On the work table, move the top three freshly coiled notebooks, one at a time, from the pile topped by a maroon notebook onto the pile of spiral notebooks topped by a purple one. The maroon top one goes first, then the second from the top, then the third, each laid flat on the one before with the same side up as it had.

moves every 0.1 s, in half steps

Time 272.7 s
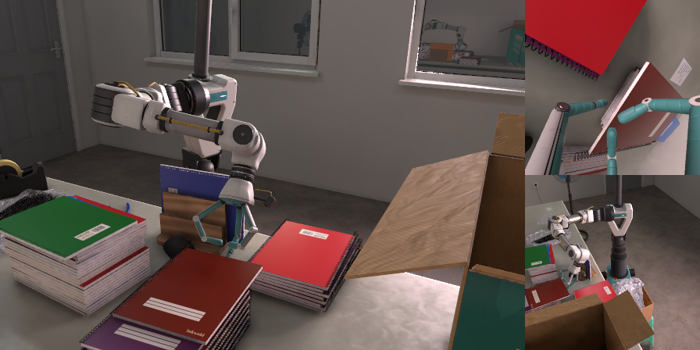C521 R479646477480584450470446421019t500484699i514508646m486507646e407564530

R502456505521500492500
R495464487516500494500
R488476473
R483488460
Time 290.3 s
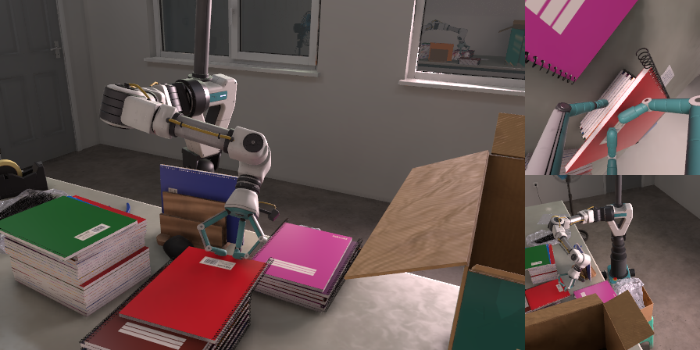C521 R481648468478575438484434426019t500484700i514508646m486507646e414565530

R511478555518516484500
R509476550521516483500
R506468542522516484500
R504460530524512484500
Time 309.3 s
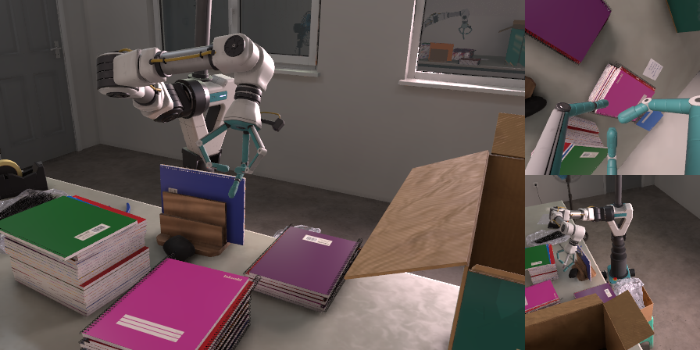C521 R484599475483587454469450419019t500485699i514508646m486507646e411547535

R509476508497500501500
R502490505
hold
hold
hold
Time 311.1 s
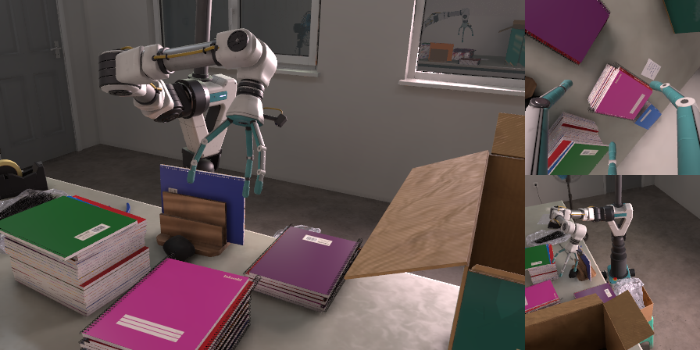C521 R484598476482586453469450419169t500405700i577544700m423544700e412545536

hold
hold
hold
hold
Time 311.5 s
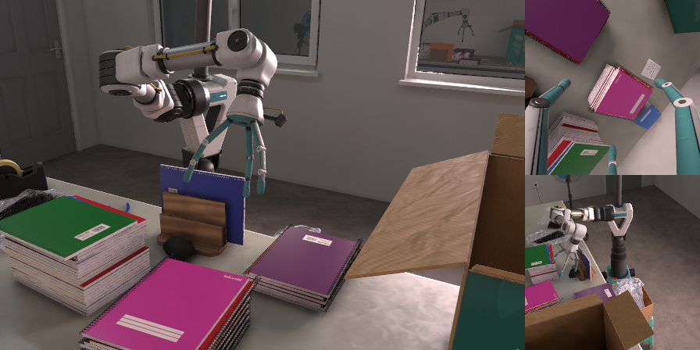C521 R484598476482586453469450419175t500404700i584548700m417548700e412545536

hold
hold
hold
hold
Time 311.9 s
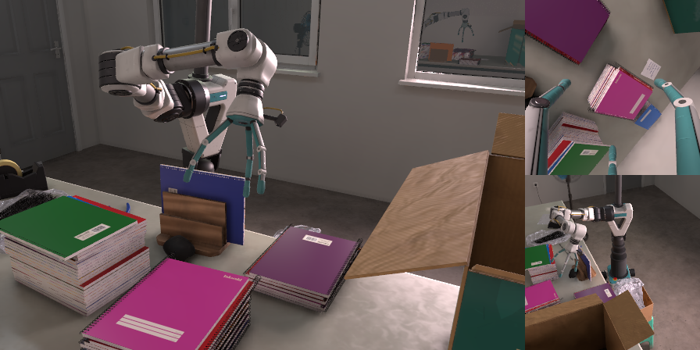C521 R485598476482586453469450419175t500404700i584548700m417548700e412545536

done
